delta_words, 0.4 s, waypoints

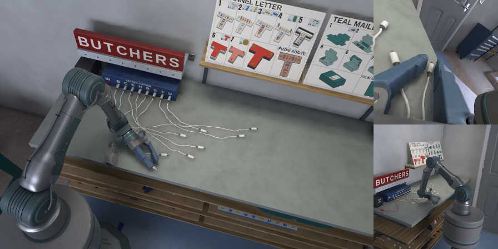R -72 1227 622, 65 36 -67, -66 -18 -73, 19. Base. Camera 1255, 6 82 57, 100 -7 0

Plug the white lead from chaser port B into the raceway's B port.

R right 1 down 10 near 1 tipaway 0 open 1 B500499500
